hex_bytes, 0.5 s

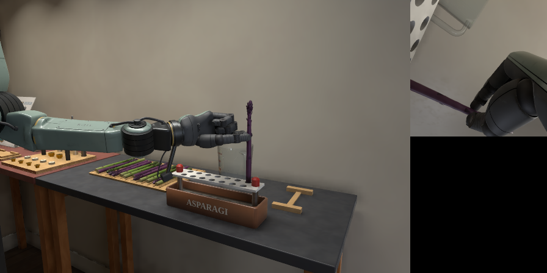R 98 136 740, 97 0 -25, 25 -13 96, 0, tips 19 40 149, 22 65 151, 8 54 78, -13 51 69. Base. Camera 354, 0 18 98, 100 0 0

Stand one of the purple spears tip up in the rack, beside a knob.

89F7EB805800800800FFF800800800800800800800800800800800800800800800
